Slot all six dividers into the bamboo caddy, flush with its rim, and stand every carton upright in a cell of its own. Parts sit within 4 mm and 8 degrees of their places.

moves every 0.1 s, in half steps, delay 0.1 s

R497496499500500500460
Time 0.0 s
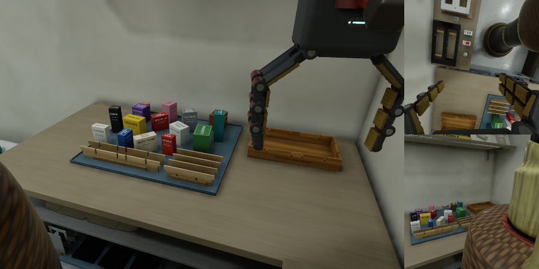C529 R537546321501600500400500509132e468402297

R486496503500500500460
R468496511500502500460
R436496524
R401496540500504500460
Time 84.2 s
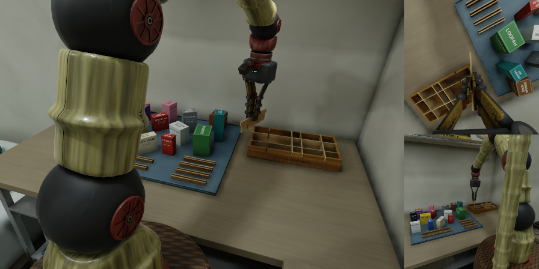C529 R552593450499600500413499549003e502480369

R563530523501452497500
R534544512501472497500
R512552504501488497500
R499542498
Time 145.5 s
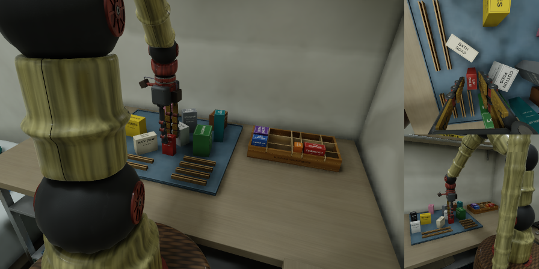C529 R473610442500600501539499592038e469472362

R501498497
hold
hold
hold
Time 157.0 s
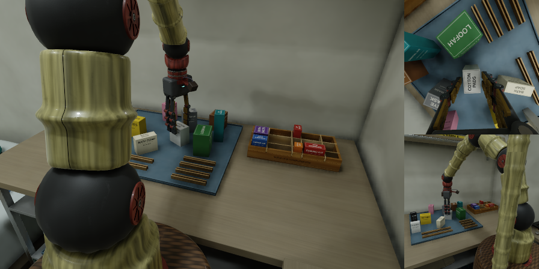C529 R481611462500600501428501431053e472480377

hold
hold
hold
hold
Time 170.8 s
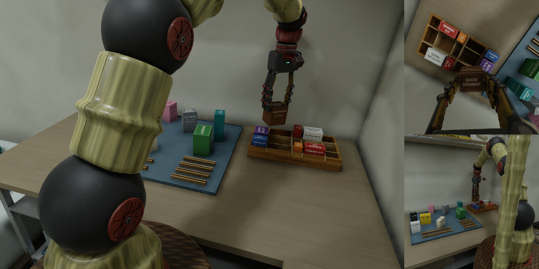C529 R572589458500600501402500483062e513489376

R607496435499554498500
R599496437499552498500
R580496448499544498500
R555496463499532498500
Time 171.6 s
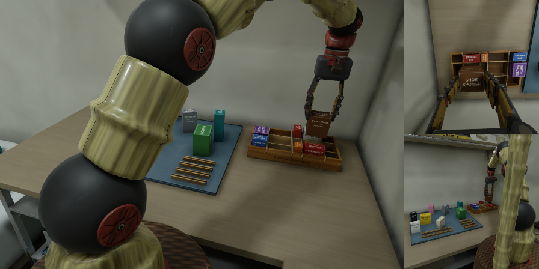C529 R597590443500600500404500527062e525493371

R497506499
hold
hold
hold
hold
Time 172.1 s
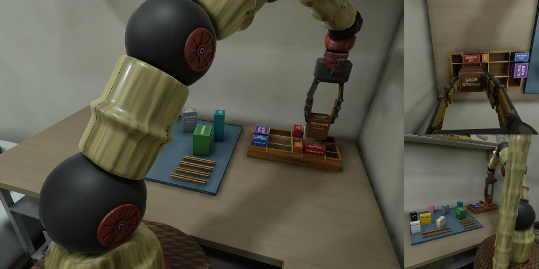C529 R597591443500600500404500527062e526493371

hold
R496496499
hold
hold
hold
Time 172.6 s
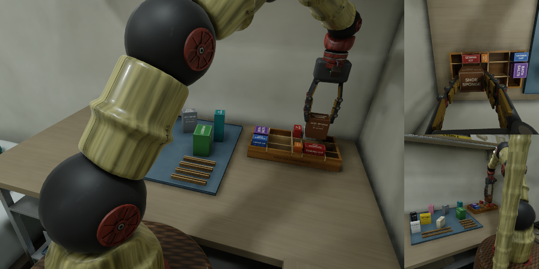C529 R597591443500600500404500527062e526493371

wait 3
R497500497
R498506494
R498520494
R499532496
R497542499
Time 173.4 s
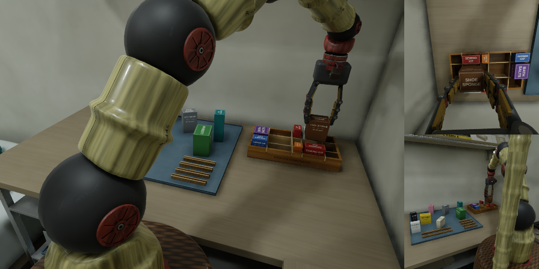C529 R597596443500600500404500527062e526495371

R497546499
R497550499
R497548499
R497538499
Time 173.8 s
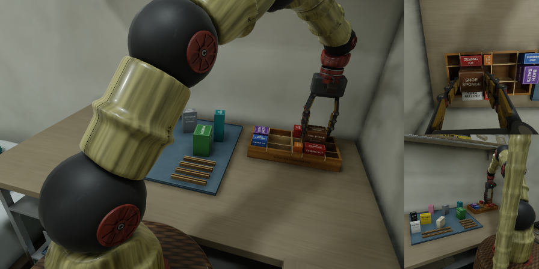C529 R597606443500600500404500527062e528499373

R497528497
R497514497
hold
hold
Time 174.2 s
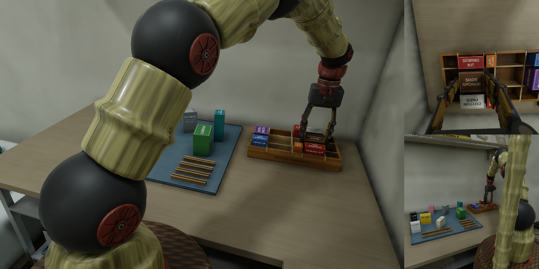C529 R597611443500600500404500527062e529500374

R497498499500500500510
R497498499500500500505
hold
hold
hold
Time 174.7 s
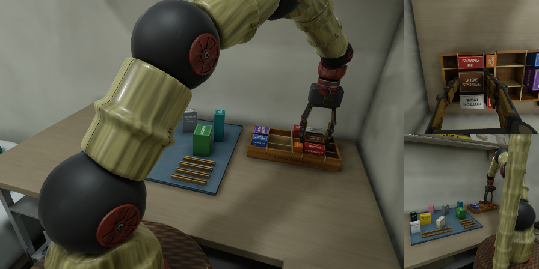C529 R597612443500600500404500527070e529501374

hold
hold
hold
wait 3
R499470498
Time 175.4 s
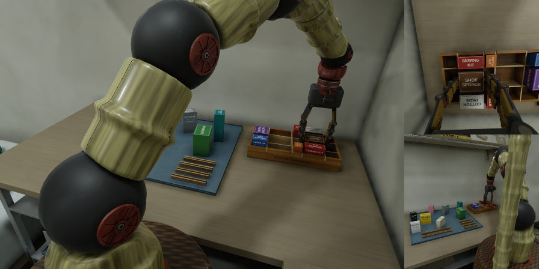C529 R597611443500600500404500527067e529500374

R496442499
R478414510502494499500
R451408518500488500494
R419424540499478498500
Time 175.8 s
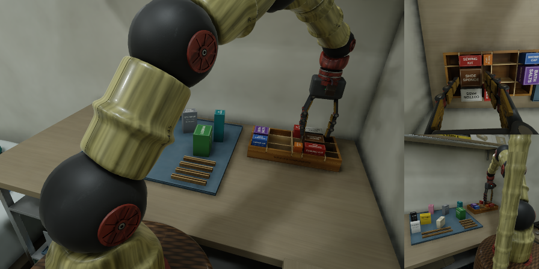C529 R593597445500600501403500523067e524493372

R389456554500470500500
R373484562500466500500
R371494562500466500500
R371496560501466502500
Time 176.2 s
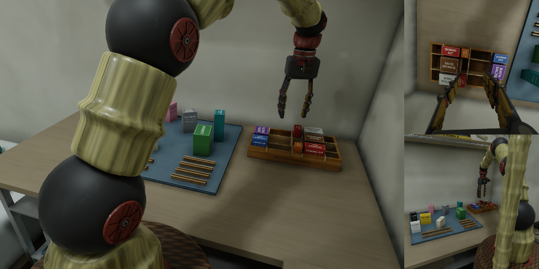C529 R568592458501600501400501500061e511487375

R371496560501466502500
R373496562501464502500
R371498562501464502500
R371496562501466502500
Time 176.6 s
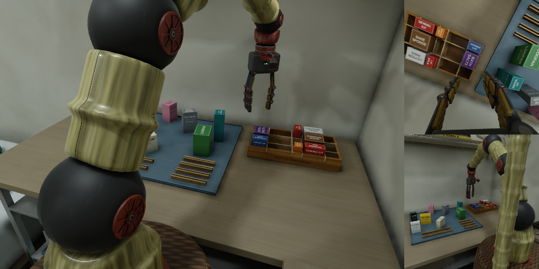C529 R541592471501600501403501474061e499486381

R371496562501466502500
R371496562501466502500
R371498560501466502500
R373496562502466499500
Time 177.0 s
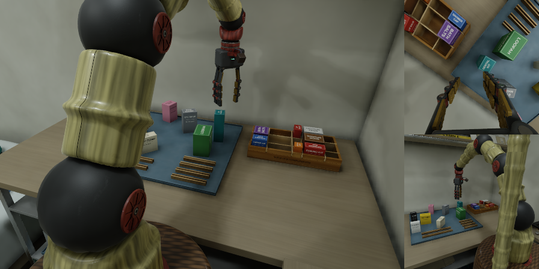C529 R514592485500600500413500451061e487489388

R373496562502464499500
R373496562501464502500
R372498560501466502500
R379498560501468502500
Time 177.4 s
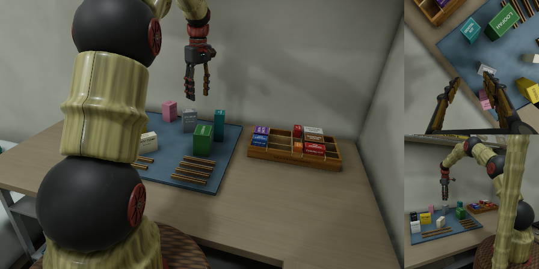C529 R491592496501600500426501433061e476495397

R386500555501468502500
R411514543501476502500
R439530527503484501500
R473530513503492501500
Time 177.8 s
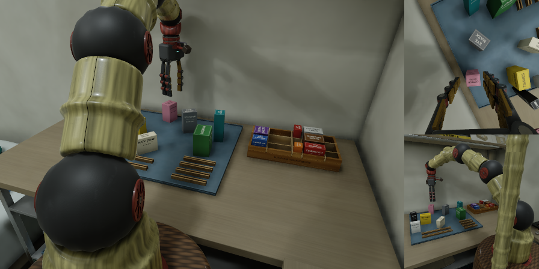C529 R468594507501600500441500419061e467504404

R494522502
hold
R503502495
hold
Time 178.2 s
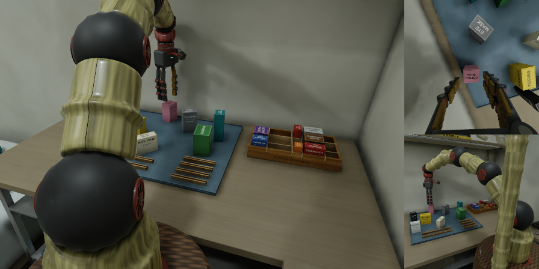C529 R466598509500600501443501418061e466505405

hold
hold
hold
R503496497
R508496497
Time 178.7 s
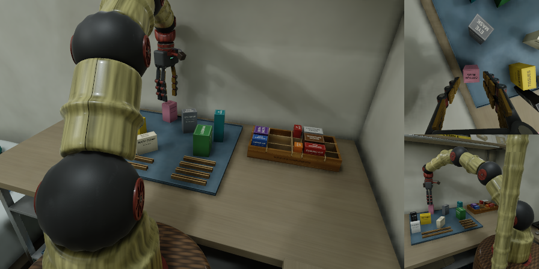C529 R466599509500600501443501418061e466505405

hold
hold
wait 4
R501504496500498500500
R501514496
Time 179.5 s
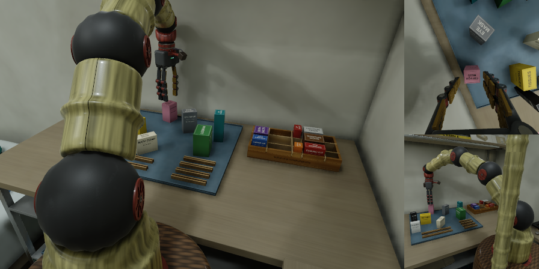C529 R467599509500600501443501418061e466505405

R499530496
R499538498
R501532497
R501518497
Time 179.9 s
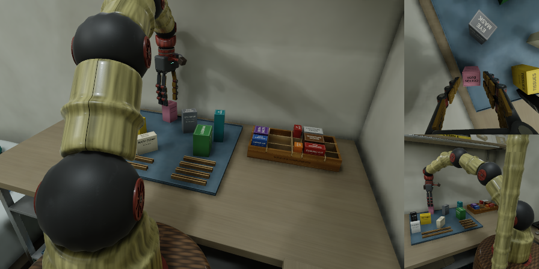C529 R466606509500600500443500418061e466508407

R503506497
R501502496
R501498497
hold
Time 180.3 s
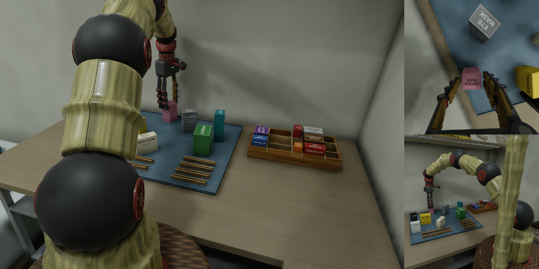C529 R466608508500600500443501418061e466508407

R502496499501500502484
R503496497
hold
hold
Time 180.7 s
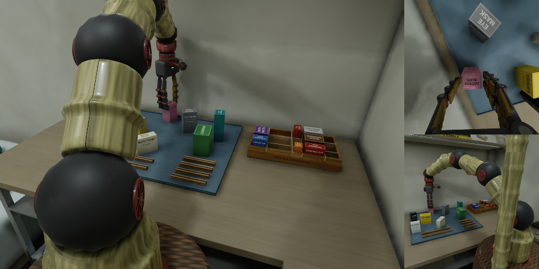C529 R467608509500600501443500418061e467508407

hold
hold
hold
hold
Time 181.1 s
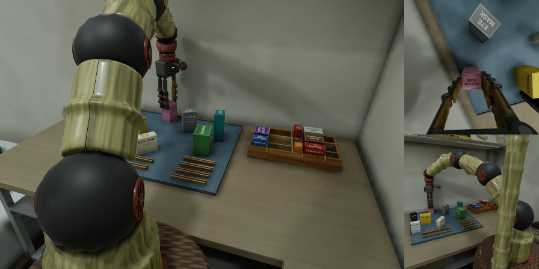C529 R467608509500600501443500418048e467508407

hold
hold
R501474497
R507446496500502500500
R529414486502512499500
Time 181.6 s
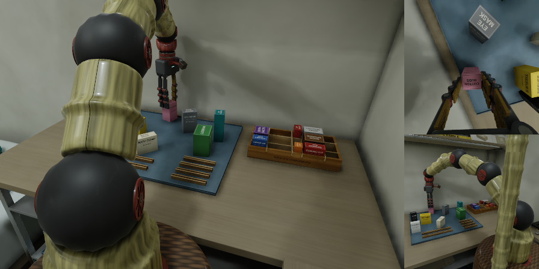C529 R467601508500600501442501418048e467506406

R560402471500522500500
R593400456500534500500
R613416447498544501500
R623448444498548501500
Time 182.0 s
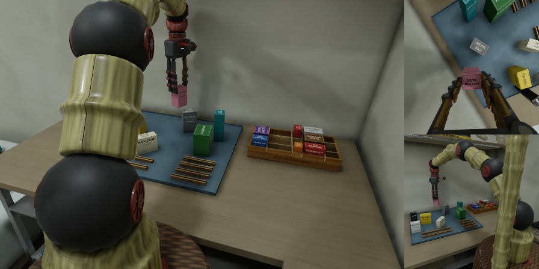C529 R484584501500600502426501433048e474494397

R625478445498548501500
R625496445497548499500
R624498443499548498500
R624498441499548498500
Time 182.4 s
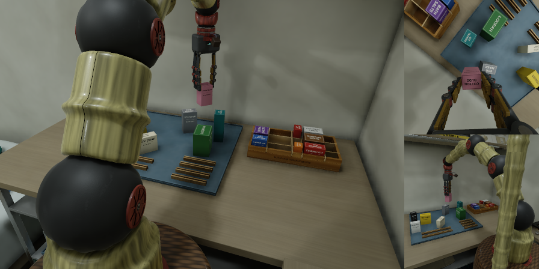C529 R510582490500600501407500463048e485488389

R624494441499548498500
R624496443499548498500
R623496446500548500500
R621498445500546500500
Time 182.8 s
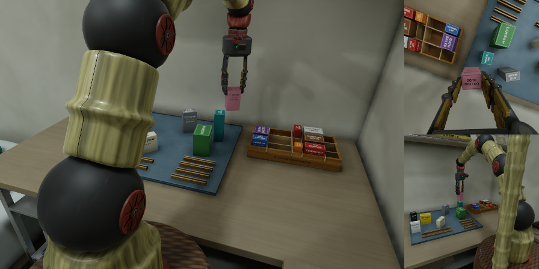C529 R540582477499600501400499502048e497486383

R613498447499544498500
R593496456499536498500
R567500467499528498500
R536512482499516498500
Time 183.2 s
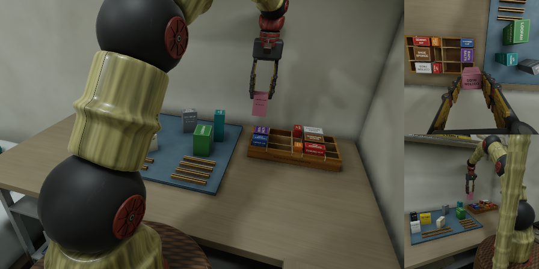C529 R558583469500600501403499526048e506487380

R512526492
R499528498
R497522499
R497508497
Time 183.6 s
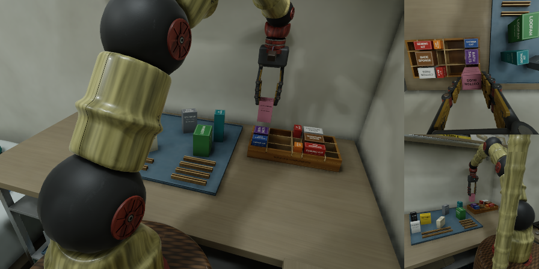C529 R559588469500600501404500527048e507489381

R497500497
hold
hold
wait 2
R495496497
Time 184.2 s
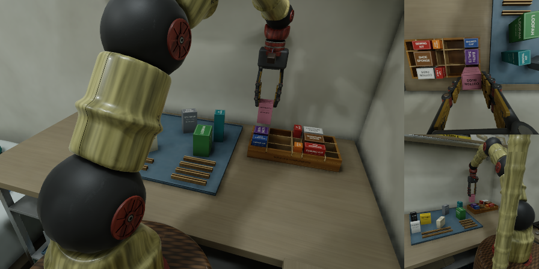C529 R559589468500600501404500527048e507489381

R493494498
hold
hold
hold
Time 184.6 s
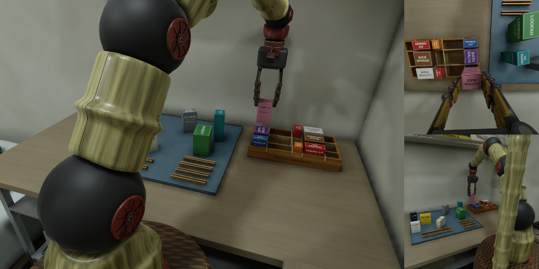C529 R558588468500600501404500527048e507489381

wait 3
R496500499
R496506499
R497520497
R497534497
R497544497
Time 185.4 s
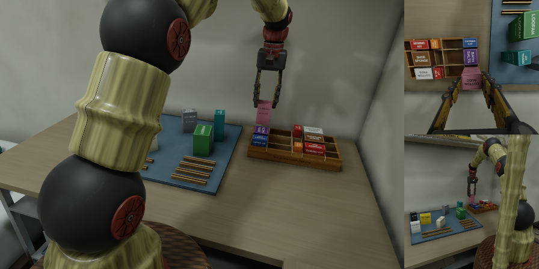C529 R558592469500600501404500527048e507491382

R497548499
R497548499
R497546499
R497538497
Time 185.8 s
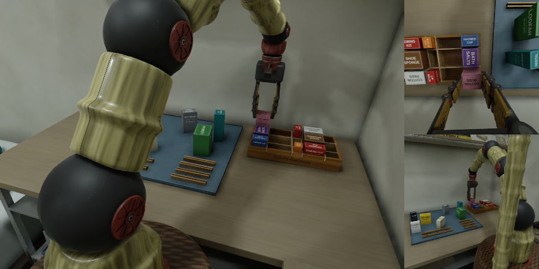C529 R558603469500600501404500527048e509495384

R499528496
R499512498
hold
hold
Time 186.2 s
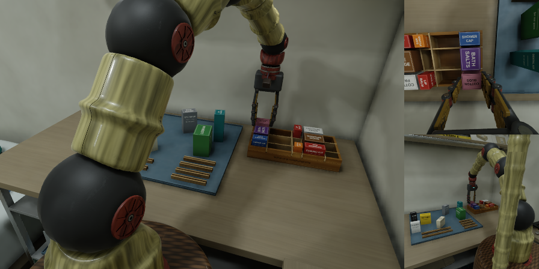C529 R558608469500600501404500527048e509496385

R497498499500500500510
R497498499500500500505
hold
hold
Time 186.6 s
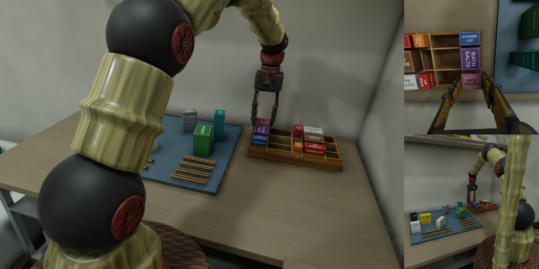C529 R558608469500600500404500527052e509496385

hold
hold
hold
hold
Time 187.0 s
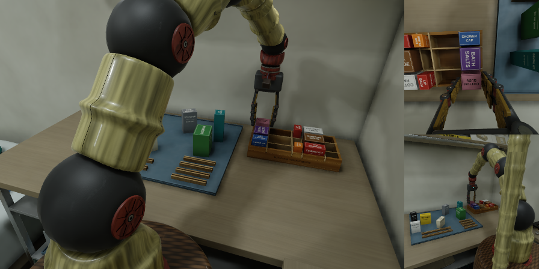C529 R558608469500600501404500527053e509496385

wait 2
R497472499
R495448497
R481422494500504500500
R456420487500510500489
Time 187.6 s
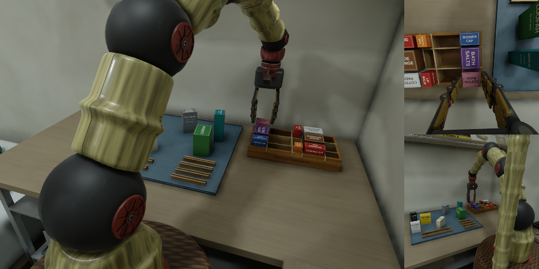C529 R557600468500600501404500528053e507492383

R420438481500516500500
R387468473500522500500
R370490470498526501500
R366494471498528501500
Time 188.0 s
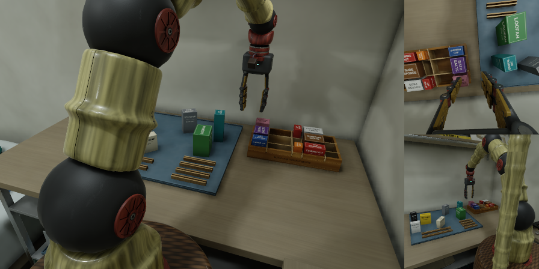C529 R539592464501600501408500540053e495481375

R367498469499528503500
R367496469501528502500
R367496469501526502500
R367496469499526503500
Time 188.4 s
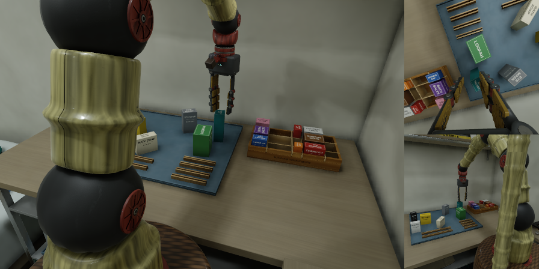C529 R511591458501600501418500557042e482473367

R367498469499528503500
R368498471499528503500
R368498471499528503500
R370498470501528502500
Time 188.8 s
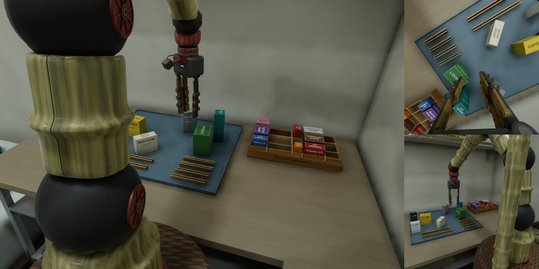C529 R483592452501600501431500572042e471469361

R374510471501526502500
R385524471501524502500
R413542479499518503500
R441550488499512503500
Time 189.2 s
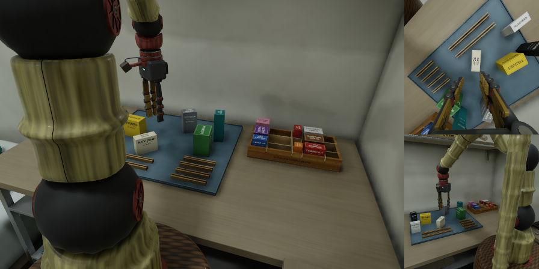C529 R456597446501600501447500585042e462469359

R473542494
R492526496
R501508497
hold
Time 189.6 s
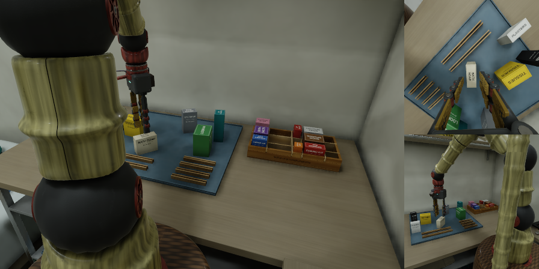C529 R452604446501600500449500586042e461471362

hold
hold
hold
R504498499
R506498498
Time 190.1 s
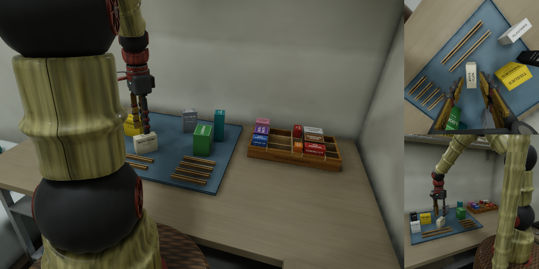C529 R452604446500600500449500586042e461471362

hold
hold
R501496497
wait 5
R501504497
R501514497501502502500
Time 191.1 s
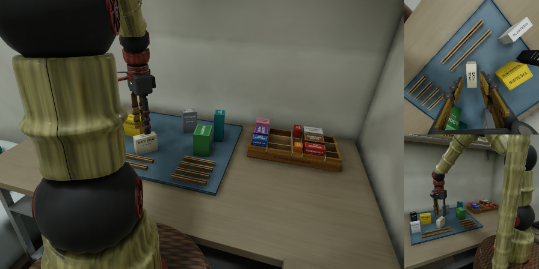C529 R453604446500600500449500586042e461471362

R501528497
R501536497
R501532497
R501520497
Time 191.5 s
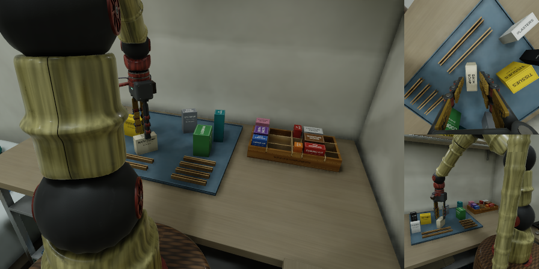C529 R452611446500600500449500586042e461474366

R502506499502500499500
R501502497
hold
hold
